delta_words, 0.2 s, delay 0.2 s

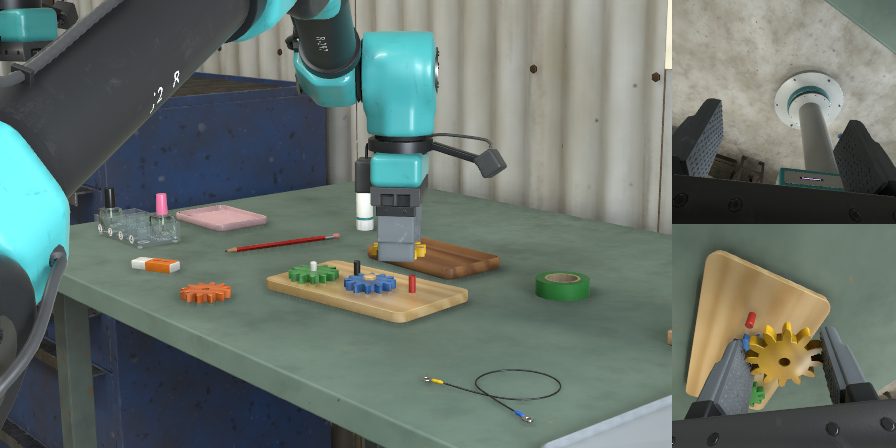R 65 283 1197, -1 100 -1, -17 -1 -99, 57. L -350 127 1218, 0 100 0, 84 0 -54, 94. Camera 1160, 0 21 98, 100 2 0

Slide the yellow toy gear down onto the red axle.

R right 15 down 3 away 2 cw 2 tipright 1 close 10 L right 0
